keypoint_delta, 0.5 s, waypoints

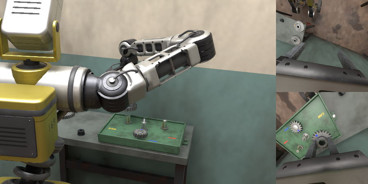R -22 461 1127, 0 100 1, -81 -1 58, 35. L -569 229 1136, 0 100 0, -100 0 10, 110. Base. Camera 1385, 1 35 94, 100 -4 0

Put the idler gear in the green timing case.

R562504452488499501514500499 L500500500500500500500500500 B500500500
